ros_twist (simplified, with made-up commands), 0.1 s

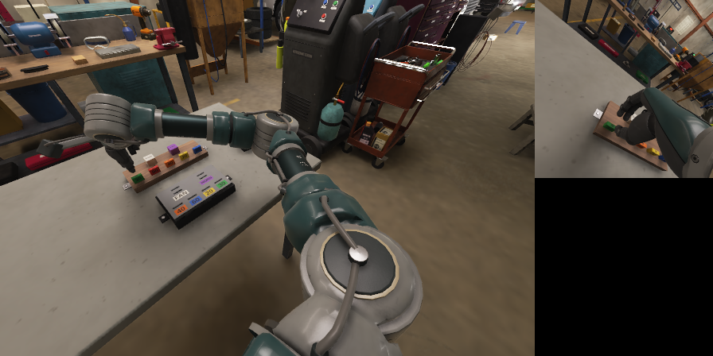R 646 -179 87, 9 -1 -100, 98 -19 9, 15, tips 15 32 125, 24 62 125, 6 62 126, -10 40 66, -21 39 60. Base. Camera 100 -69 459, 39 -57 -72, -82 -57 0

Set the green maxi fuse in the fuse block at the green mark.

twist: {linear: {x: -0.006, y: -0.003, z: -0.019}, angular: {x: 0.00, y: 0.00, z: 0.00}}
gripper: {position: 0.015}
thumb: {thumb_x: 0.000, thumb_y: 0.000, thumb_z: 0.000}
index: {index_x: 0.000, index_y: 0.000, index_z: 0.000}
middle: {middle_x: 0.000, middle_y: 0.000, middle_z: 0.000}
ring: {ring_x: 0.000, ring_y: 0.000, ring_z: 0.000}
little: {little_x: 0.000, little_y: 0.000, little_z: 0.000}
cmd_vel: {linear: {x: 0.000, y: 0.000}, angular: {z: 0.00}}
